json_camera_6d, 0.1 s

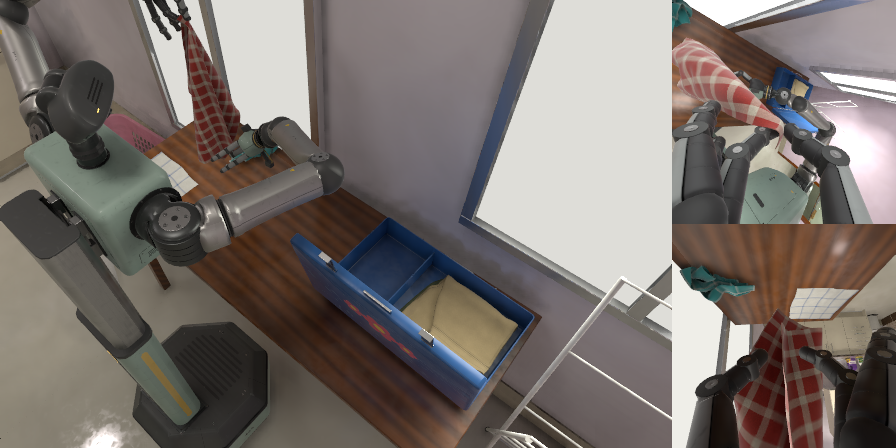R -319 -251 1650, -60 5 80, -59 64 -48, 35, tips 0 -28 145, 23 99 133, 0 25 146, -23 101 130. L -410 -558 1349, 66 64 40, 64 -21 -73, 0, tips 0 8 145, 23 -77 146, 0 -7 148, -23 -78 145. Base. Camera 1452, 0 -60 -80
{"right": {"position": [-0.319, -0.251, 1.650], "rotation": [0.541, 0.764, 0.351, -0.594, 0.643, -0.484], "gripper": 0.035, "thumb": [0.000, -0.028, 0.145], "index": [0.023, 0.099, 0.133], "middle": [0.000, 0.025, 0.146], "ring": [-0.023, 0.101, 0.130]}, "left": {"position": [-0.410, -0.558, 1.349], "rotation": [0.383, -0.742, 0.551, 0.645, -0.212, -0.735], "gripper": 0.000, "thumb": [0.000, 0.008, 0.145], "index": [0.023, -0.077, 0.146], "middle": [0.000, -0.007, 0.148], "ring": [-0.023, -0.078, 0.145]}, "base": [0.000, 0.000, 0.000]}

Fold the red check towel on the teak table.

{"right": {"position": [-0.331, -0.252, 1.665], "rotation": [0.540, 0.764, 0.354, -0.595, 0.643, -0.481], "gripper": 0.040, "thumb": [0.000, -0.030, 0.145], "index": [0.023, 0.103, 0.129], "middle": [0.000, 0.028, 0.147], "ring": [-0.023, 0.102, 0.129]}, "left": {"position": [-0.410, -0.558, 1.349], "rotation": [0.384, -0.742, 0.550, 0.644, -0.212, -0.735], "gripper": 0.000, "thumb": [0.000, -0.007, 0.138], "index": [0.023, -0.077, 0.146], "middle": [0.000, 0.017, 0.135], "ring": [-0.023, -0.078, 0.145]}, "base": [0.000, 0.000, 0.000]}
